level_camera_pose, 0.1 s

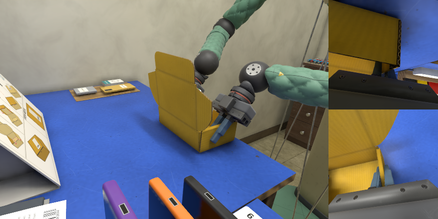R 38 306 699, -57 74 -36, -53 1 85, 8. L 144 305 517, -57 74 -36, 52 -1 -85, 8. Base. Camera 1145, 1 40 92, 100 -3 0
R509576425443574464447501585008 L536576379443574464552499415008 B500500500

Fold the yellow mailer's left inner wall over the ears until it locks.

R509577425443574465448500585000 L536576379443574465552500414000
